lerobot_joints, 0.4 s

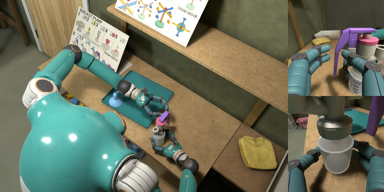R joints 5 39 -16 111 -81 50 -161, 362 -107 44, 28 91 -31, 96 -29 0, 55, tips 0 -36 145, 12 36 147, -12 37 146. L joints 75 48 -94 97 -139 -31 -69, 432 -72 153, 7 -100 -4, -99 -7 -9, 23, tips 0 21 145, 12 -19 146, -12 -19 147. Torso joints 474. Base. Camera -212 -392 1176, 51 35 -79, 62 -78 6
{"right_j1.pos": 4.8, "right_j2.pos": 38.8, "right_j3.pos": -15.7, "right_j4.pos": 111.2, "right_j5.pos": -81.1, "right_j6.pos": 49.8, "right_j7.pos": -161.3, "right_grip.pos": 44, "right_thumb_x.pos": 0.0, "right_thumb_y.pos": -35.8, "right_thumb_z.pos": 145.1, "right_index_x.pos": 11.5, "right_index_y.pos": 35.7, "right_index_z.pos": 146.6, "right_middle_x.pos": -11.5, "right_middle_y.pos": 36.8, "right_middle_z.pos": 145.9, "left_j1.pos": 74.8, "left_j2.pos": 47.5, "left_j3.pos": -93.8, "left_j4.pos": 96.8, "left_j5.pos": -138.8, "left_j6.pos": -30.8, "left_j7.pos": -69.1, "left_grip.pos": 18, "left_thumb_x.pos": 0.0, "left_thumb_y.pos": 20.6, "left_thumb_z.pos": 145.3, "left_index_x.pos": 11.5, "left_index_y.pos": -19.4, "left_index_z.pos": 146.5, "left_middle_x.pos": -11.5, "left_middle_y.pos": -19.3, "left_middle_z.pos": 146.5, "t1.pos": 474.5, "forward.pos": 0.0, "left.pos": 0.0, "turn_left.pos": 0.0}

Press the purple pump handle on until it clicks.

{"right_j1.pos": 4.9, "right_j2.pos": 38.8, "right_j3.pos": -15.8, "right_j4.pos": 111.1, "right_j5.pos": -81.3, "right_j6.pos": 49.8, "right_j7.pos": -161.1, "right_grip.pos": 32, "right_thumb_x.pos": 0.0, "right_thumb_y.pos": -9.2, "right_thumb_z.pos": 137.3, "right_index_x.pos": 11.5, "right_index_y.pos": 14.9, "right_index_z.pos": 142.0, "right_middle_x.pos": -11.5, "right_middle_y.pos": 13.1, "right_middle_z.pos": 139.5, "left_j1.pos": 90.1, "left_j2.pos": 53.4, "left_j3.pos": -97.8, "left_j4.pos": 109.7, "left_j5.pos": -134.5, "left_j6.pos": -15.6, "left_j7.pos": -57.5, "left_grip.pos": 21, "left_thumb_x.pos": 0.0, "left_thumb_y.pos": 22.3, "left_thumb_z.pos": 145.2, "left_index_x.pos": 11.5, "left_index_y.pos": -21.3, "left_index_z.pos": 146.0, "left_middle_x.pos": -11.5, "left_middle_y.pos": -21.1, "left_middle_z.pos": 146.5, "t1.pos": 474.5, "forward.pos": -0.1, "left.pos": 0.0, "turn_left.pos": 0.0}
